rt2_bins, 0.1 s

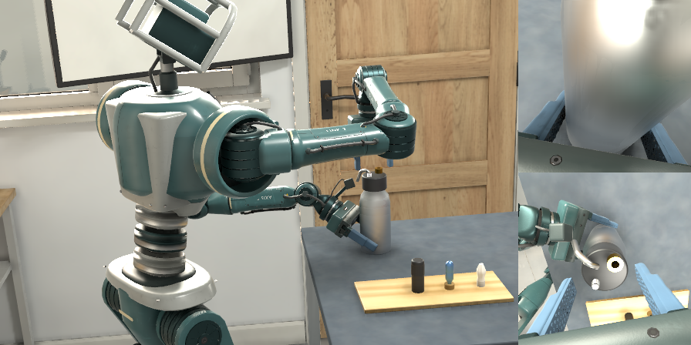R 509 -118 227, 0 -1 -100, 87 -49 1, 70. L 511 -122 27, 40 -77 -49, -89 -46 0, 74. Base. Camera -828 -1469 822, 56 77 -30, 79 -61 -6

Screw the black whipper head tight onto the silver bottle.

0 128 128 124 128 128 171 93 128 128 128 128 128 128 106 128 128 128
